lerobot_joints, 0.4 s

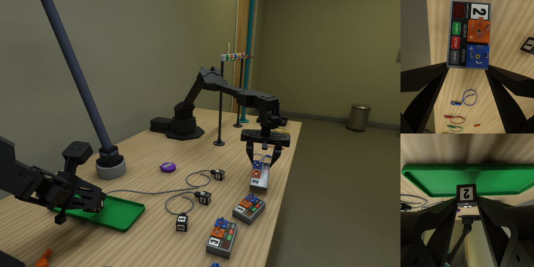R joints 48 -20 156 71 35 -109, 142 -210 66, -12 68 -72, -99 -16 2, 27. L joints 36 46 48 -3 90 131, 506 158 74, -2 8 -100, -100 -9 1, 54. Camera 575 -549 440, -36 86 -36, 92 38 1
{"right_j1.pos": 48.5, "right_j2.pos": -19.6, "right_j3.pos": 156.1, "right_j4.pos": 71.3, "right_j5.pos": 35.1, "right_j6.pos": -108.5, "right_grip.pos": 41, "left_j1.pos": 36.1, "left_j2.pos": 45.7, "left_j3.pos": 47.7, "left_j4.pos": -2.9, "left_j5.pos": 89.9, "left_j6.pos": 131.2, "left_grip.pos": 82}

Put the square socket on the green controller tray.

{"right_j1.pos": 48.5, "right_j2.pos": -19.6, "right_j3.pos": 156.1, "right_j4.pos": 71.3, "right_j5.pos": 35.1, "right_j6.pos": -108.5, "right_grip.pos": 34, "left_j1.pos": 35.7, "left_j2.pos": 45.7, "left_j3.pos": 53.5, "left_j4.pos": -3.2, "left_j5.pos": 83.4, "left_j6.pos": 130.9, "left_grip.pos": 76}
